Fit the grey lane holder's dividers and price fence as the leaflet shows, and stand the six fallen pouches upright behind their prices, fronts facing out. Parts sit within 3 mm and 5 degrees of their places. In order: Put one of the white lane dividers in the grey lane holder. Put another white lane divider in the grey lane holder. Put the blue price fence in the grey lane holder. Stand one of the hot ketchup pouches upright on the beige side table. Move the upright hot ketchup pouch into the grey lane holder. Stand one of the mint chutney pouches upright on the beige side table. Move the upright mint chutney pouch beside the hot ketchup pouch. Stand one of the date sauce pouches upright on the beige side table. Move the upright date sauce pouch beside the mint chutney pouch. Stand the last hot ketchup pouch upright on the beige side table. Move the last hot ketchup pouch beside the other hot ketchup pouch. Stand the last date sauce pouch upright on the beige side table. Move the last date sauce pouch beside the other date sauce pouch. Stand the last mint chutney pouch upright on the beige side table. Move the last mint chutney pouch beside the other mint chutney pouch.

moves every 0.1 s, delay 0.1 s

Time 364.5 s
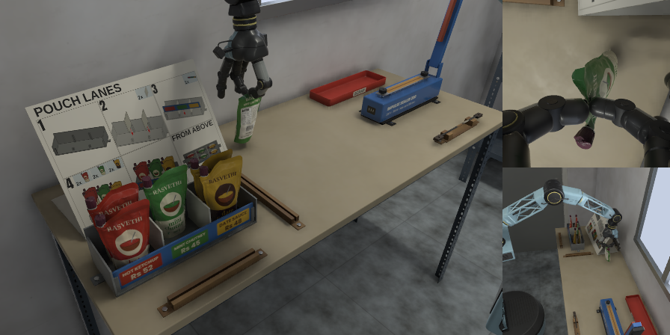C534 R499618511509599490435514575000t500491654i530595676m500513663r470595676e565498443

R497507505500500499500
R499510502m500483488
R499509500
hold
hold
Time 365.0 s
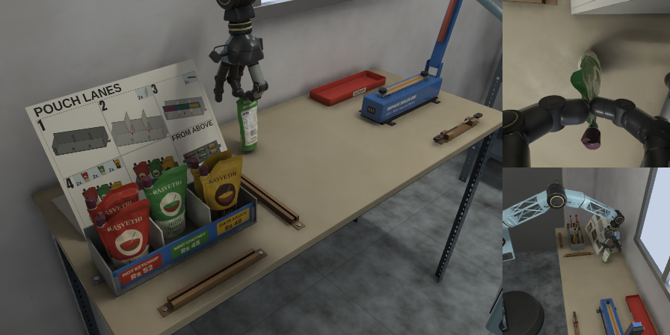C534 R498622512510599489436515575000t500491653i530595676m500513664r470595676e563502444

R500499500
hold
hold
hold
hold
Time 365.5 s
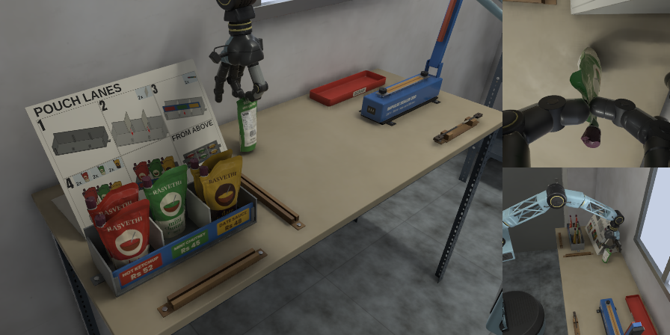C534 R498622512510599490436514575000t500491653i530595676m500513664r470595676e563502444

R496499504t500504500
R492499507
R489500508
R490499507
R494499504
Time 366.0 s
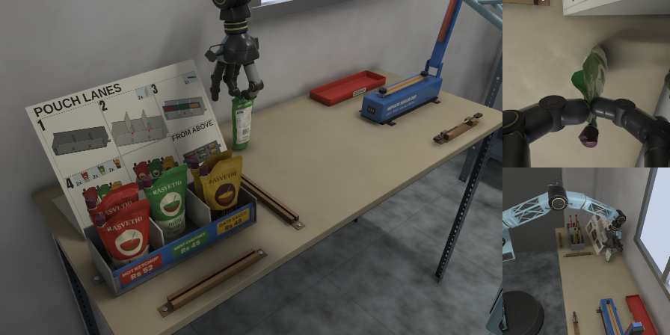C534 R494622516510599490436514575000t500491653i530595676m500513664r470595676e561507445

hold
R500499500
hold
hold
Rt500502501i500503499m500485489r500504498
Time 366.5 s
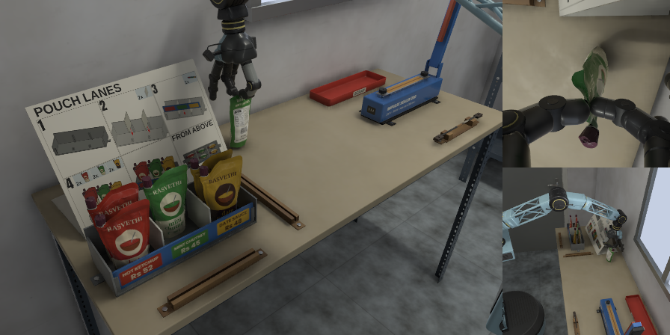C534 R494622516510599490436514575000t500491653i530595676m500513664r470595676e560508445

Rt500494503i500514492m500495493r500515492
Rt500487504i500523486m500505495r500522487
Rt500486504i500521486m500509497
R500500500t500488502i500515490m500511500r500516489
Ri500509493m500506501r500511491
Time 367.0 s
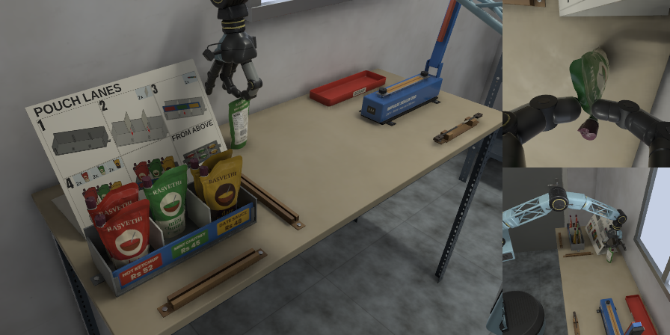C534 R494622516510599490436514575017t500479657i530619662m500520660r470617663e560507445

Rt500497501i500506495
Rt500500501m500499501
R500497500t500498500i500504496m500502500r500505496
R500493500t500498500r500505496
R500487500t500497500m500503500
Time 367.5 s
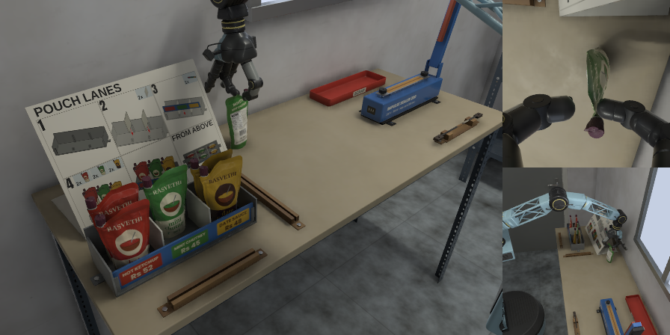C534 R494621516510599490436514575024t500475657i530622660m500522660r470622660e560507445

R500482500t500494500m500506500r500503497
R500480500t500491501m500509500
R500481499m500508500
R500486499
Rt500497500
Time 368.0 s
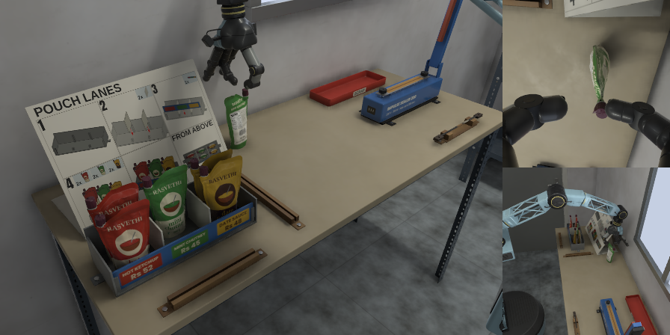C534 R493611516510599490436514575041t500467658i530622660m500532660r470625657e562503443

hold
hold
R500500500
Rt500497503i500502498m500503503r500498502
Rt500488512i500493505m500517513r500489509
Rt500463520i500486510m500538519r500477516
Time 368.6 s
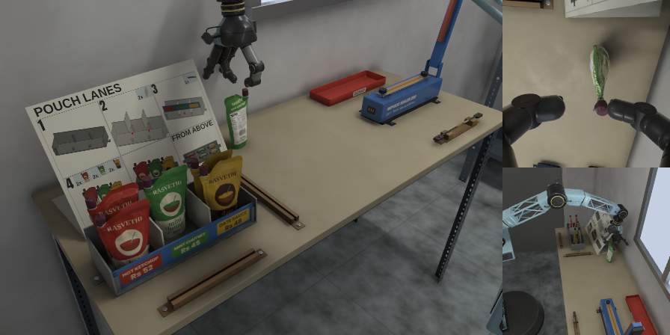C534 R493611516510599490436514575046t500464659i530621660m500534662r470624657e562503443

Rt500454517i500478514m500547515r500474517
Rt500459508i500478511m500540505r500476513
Rt500476500r500485507
Rt500485497m500509498
hold
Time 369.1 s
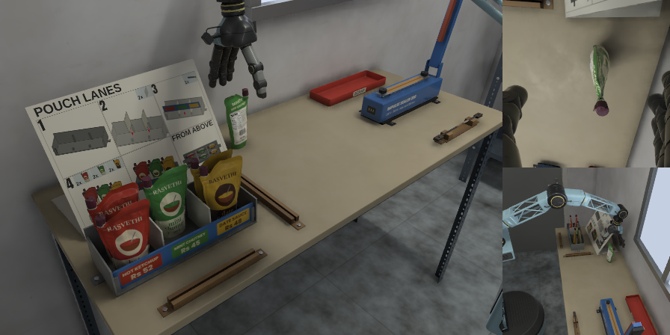C534 R493611516510599490436514575151t500414678i530590679m500588679r470593677e562503443

Rt500496499m500500499r500498501
R500500500500504500500t500502499i500497500m500496500r500495501
R500500500501510499500t500507500i500493500m500493500r500492501
R499500500502518498500t500510499i500490500m500491500r500489500
R499499500503525497500t500510500i500489500m500490500r500489500
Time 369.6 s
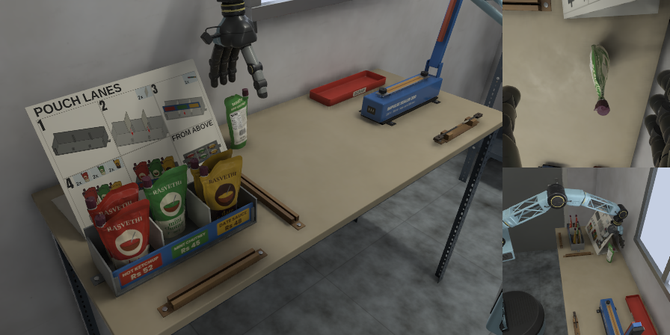C534 R493611516510599490444514581147t500413676i530585679m500584678r470585679e560503443

R499500501503530497500t500509500i500490500m500489500r500490500
R499500500503533497500t500507500i500490500m500489500r500490500e495499495
R499500500504533497500t500506500i500489500m500489500r500489500
R499500500504533497500t500506499i500489499m500489500r500489499
R499500500503533497500t500507499i500489499m500489500r500489499
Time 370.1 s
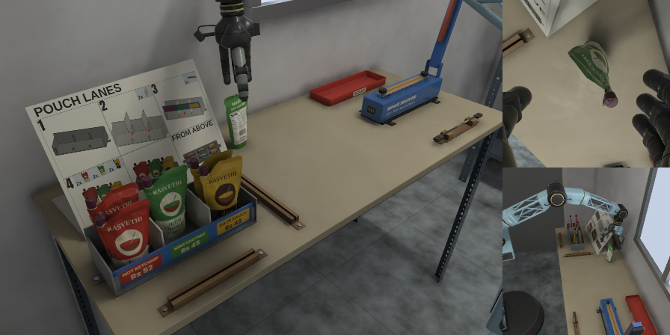C534 R493611516510599490498510599119t500425677i530568678m500567678r470568678e557503440

R498500500503532497500t500508499i500490500m500488500r500490500
R499500501504532497500t500508500i500489500m500488500r500489500
R499500500504533497500t500509500i500489500m500488500r500489500
R499500500504533496500t500510500i500488500m500488500r500488500
R499500500503532496500t500511500i500488500m500488500r500488500
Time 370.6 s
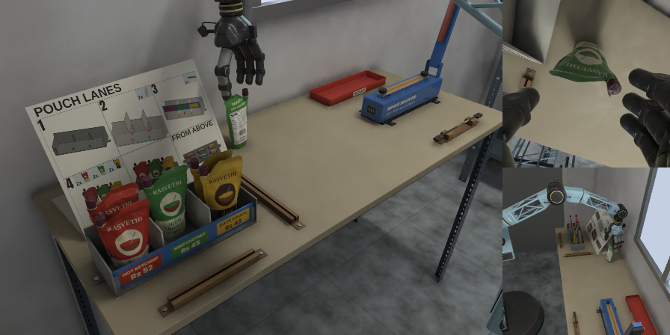C534 R492611516510599491552503586094t500434676i530554678m500552678r470554678e553503437

R498500499503532497500t500511500i500488500m500488500r500488500
R499499500504533497500t500510500i500488500m500495500r500489500
R499499500504533497500t500510500i500495500m500495500r500495500
R498500500504533497500t500510500i500495500m500496500r500496500
R498500500504533497500t500511500i500498500
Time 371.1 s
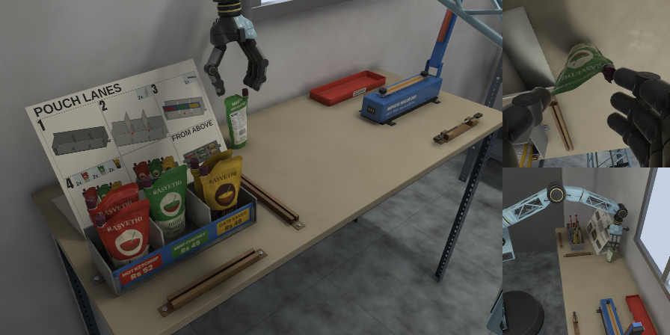C534 R491612516511599491594493534065t500450676i530538678m500538678r470538678e548505433

R498500500504532497500t500503500i500499500m500499500r500499500
R499500500504532497500t500504500i500497500m500497500r500496500
R499500500503533497500i500499500m500499500r500499500
R499500500503533497500t500505500
R499500500504531497500t500505500m500501500
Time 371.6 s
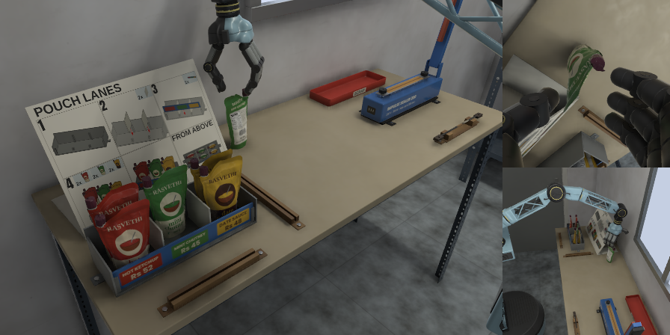C534 R491611516511599491596487473054t500457676i530535678m500535678r470535678e543507430

R498500499503526498500t500503500i500499500m500499500r500499500e496501497
R499500499502519499500t500507498i500495499m500495499r500495499
R500500501501511499500t500503500i500499500m500499500r500498500
R500500501501504499500t500503500i500499500m500499500
Rt500505499i500498500m500498500r500498500
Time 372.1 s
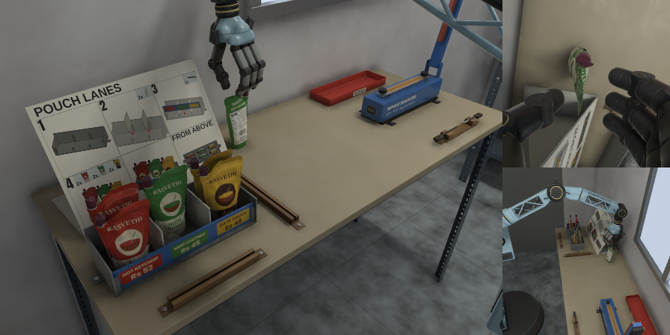C534 R490612516511599492579486440045t500463675i530533678m500532678r470532678e542507429

R501500500500500500500t500502500i500498500m500498500r500498500
Rt500502500i500499500m500499500r500499500
Rt500507499i500497500m500496500r500497500
Rt500499500i500501500m500501500r500501500
Rt500504500i500498500m500497500r500497500
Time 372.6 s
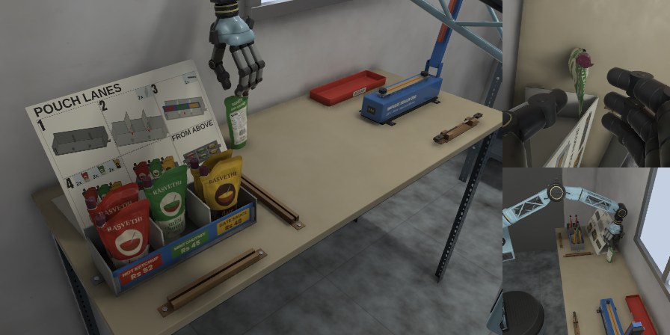C534 R490612516511599492579486440038t500468675i530530678m500530678r470530678e542507429

Rt500500501m500499500r500499500
Rt500500501i500500501m500499500r500500501
Rt500505499i500497500m500497500r500497500
Rt500501500i500499500m500499500r500499500
Rt500502500
Rt500506498i500496499m500497499r500496499
Rt500501500i500499500m500499500r500499500
Rt500499500m500500501
Rm500501501
Rt500498501
Rt500498501m500499500
R500504500
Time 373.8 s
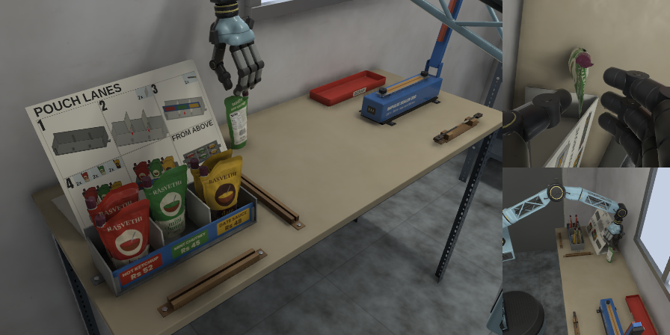C534 R490612516511599492579486440033t500470676i530527678m500527678r470527678e542507429

R500512500t500503499i500498500m500497499r500498500
R499518500500499500500t500502500i500499500m500498500r500499500
R499521501t500505500i500496500m500495500r500496500
R500519501i500496500r500496500
R500516500t500504500i500496500m500495500r500496500
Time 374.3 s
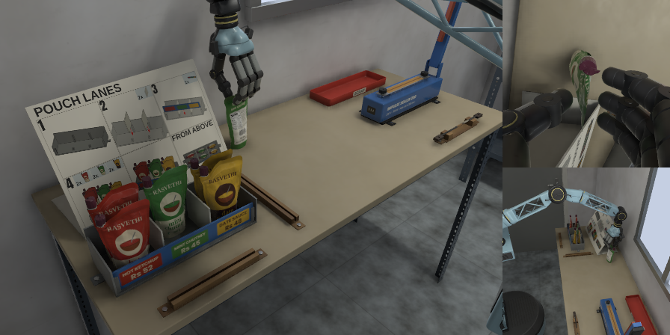C534 R490620517511599492580486441026t500474676i530524678m500523678r470524678e540512430

R500510500t500505500i500496500m500496500r500496500
Ri500496500r500496500
Rt500503499i500499500m500498499r500499500
Rt500507498i500496499m500495499r500496499
Rt500502500i500498500m500497500r500498500
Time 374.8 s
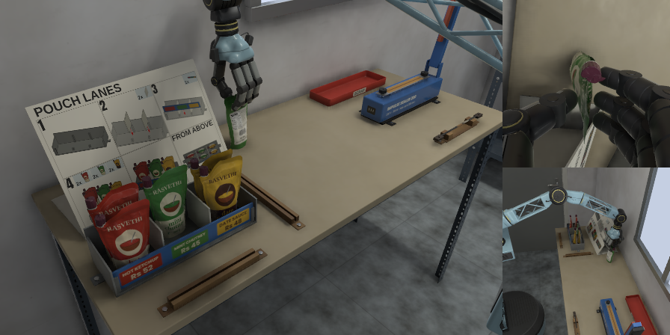C534 R490623517511599492580486441016t500479675i530520678m500518678r470520678e540513430

Rt500503501i500496501m500496501r500496501
Rt500502502i500497501m500496501r500497501
Rt500503501i500496500m500495500r500496500
Rt500505500i500494500m500494500r500494500
Rt500506500m500494500r500494500
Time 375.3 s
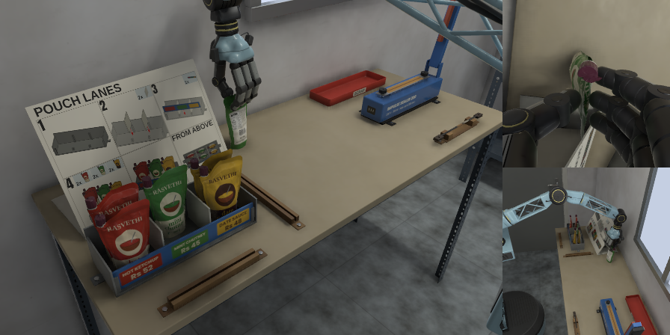C534 R490623517511599492580486441005t500483676i530515678m500512678r470514678e540513430

Ri500495500m500494500r500495500
Rt500505500i500494500m500494500r500494500
Rt500506500i500494500m500493499r500494500
Rt500502499i500494500m500497499r500494500
Rt500504498i500497499m500495498r500497499
